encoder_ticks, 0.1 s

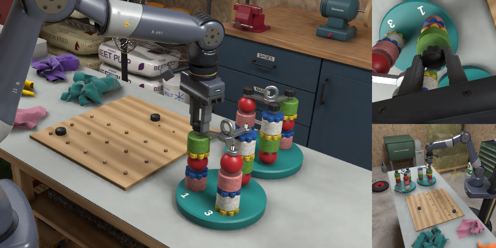R joints 5 36 66 0 78 168, 570 -44 207, 0 0 -100, -12 99 0, 31. Torso joints 521. Base. Camera 49 -909 719, 43 78 -45, 88 -47 4
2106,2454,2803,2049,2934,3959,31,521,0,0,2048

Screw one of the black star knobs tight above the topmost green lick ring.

2106,2454,2802,2049,2935,3960,44,521,0,0,2048
